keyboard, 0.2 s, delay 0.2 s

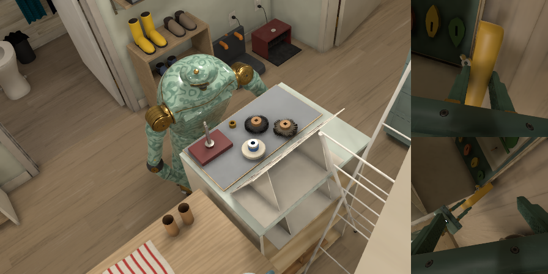R -157 1865 1153, 81 57 15, -56 82 -10, 110. L 93 1953 1303, 13 98 -18, -59 22 78, 29. Base. Camera 2113, -12 76 64, 99 15 0

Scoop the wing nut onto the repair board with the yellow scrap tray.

L> a2 f3 w2 k1 l1 x10
